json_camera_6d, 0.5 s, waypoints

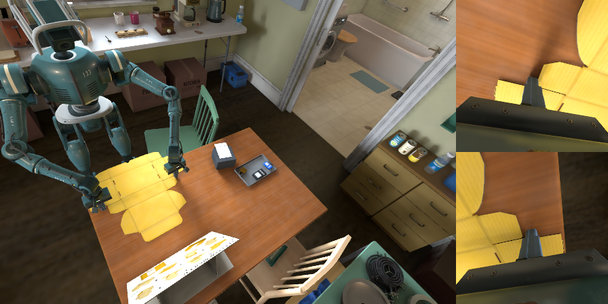R -617 275 1140, -13 65 75, -82 36 -45, 0. L -300 132 1323, -13 64 76, -76 43 -49, 0. Base. Camera 1147, 16 -63 -76
{"right": {"position": [-0.617, 0.275, 1.140], "rotation": [0.563, 0.670, -0.484, -0.817, 0.362, -0.449], "gripper": 0.000}, "left": {"position": [-0.300, 0.132, 1.323], "rotation": [0.638, 0.642, -0.426, -0.759, 0.429, -0.490], "gripper": 0.000}, "base": [0.000, 0.000, 0.000]}

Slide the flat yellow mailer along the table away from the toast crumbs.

{"right": {"position": [-0.654, 0.286, 1.128], "rotation": [0.561, 0.687, -0.463, -0.814, 0.357, -0.458], "gripper": 0.000}, "left": {"position": [-0.333, 0.141, 1.311], "rotation": [0.565, 0.692, -0.450, -0.810, 0.360, -0.463], "gripper": 0.000}, "base": [0.000, 0.000, 0.000]}
